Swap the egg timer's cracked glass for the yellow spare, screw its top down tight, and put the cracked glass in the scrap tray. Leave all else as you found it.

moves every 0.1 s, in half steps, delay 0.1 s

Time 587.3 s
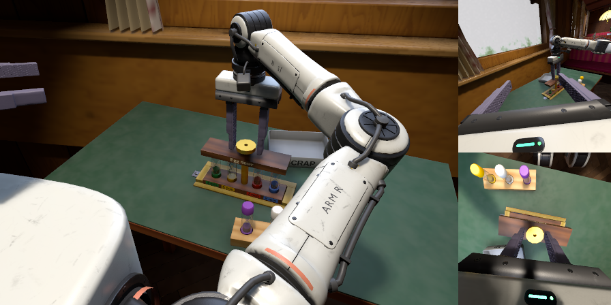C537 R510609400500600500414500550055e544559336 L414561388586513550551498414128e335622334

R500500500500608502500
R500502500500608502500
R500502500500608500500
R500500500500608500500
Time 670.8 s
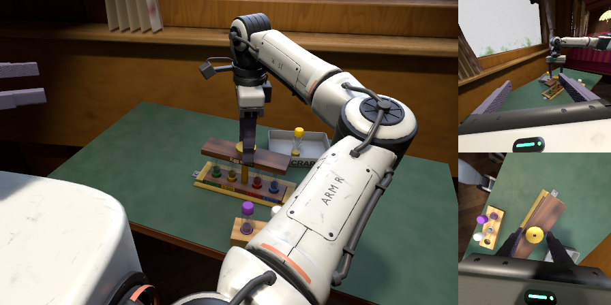C537 R510610400500600500495500600066e545554335 L414561388586513550551498414128e335622333

R498484500
R498470498
R498462489
R497458477
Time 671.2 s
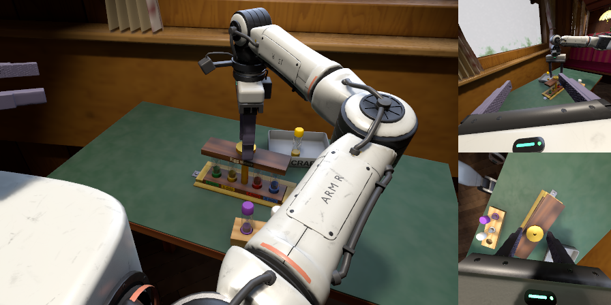C537 R510606400500600500496500600066e544552334 L414561388586513550551498414128e335622333

R497450456
R496442442e525468469
R494444441e522458464
R494456450e517464469
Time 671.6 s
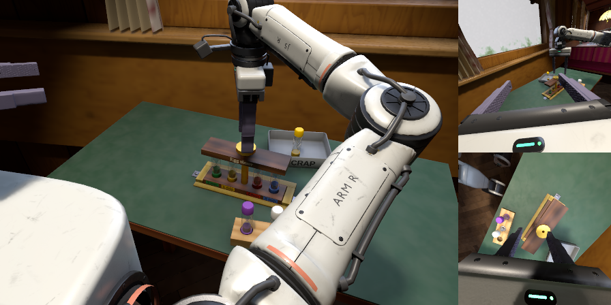C537 R509594390500600501496499600066e549545328 L414561388586512550551498414128e335622333

R497478467e512484480
R500496482e508498490
R500504492e505502495
hold
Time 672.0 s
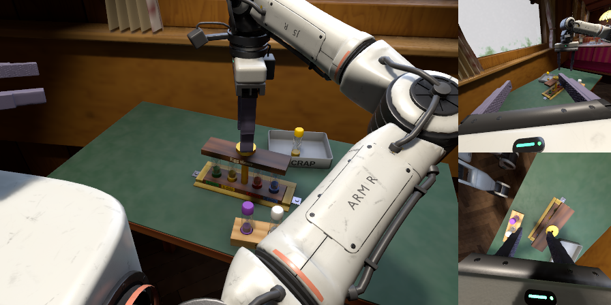C537 R508590383500600500496500600066e551543325 L414561388586512550551498414128e335622333

hold
hold
hold
hold
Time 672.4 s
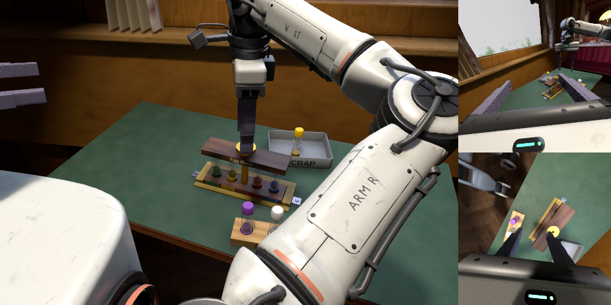C537 R508590383500600500496500600066e551543325 L414561388586513550551498414128e335622333

hold
hold
hold
hold
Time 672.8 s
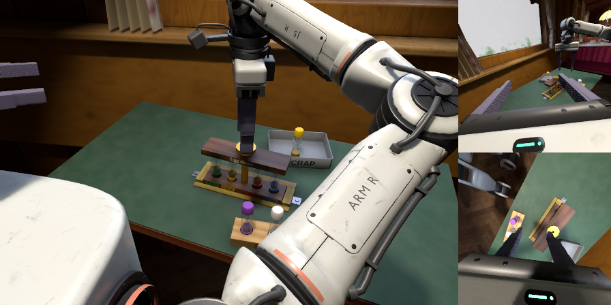C537 R508590383500600500496500600066e551543325 L414561388586513550551498414128e335622333

done
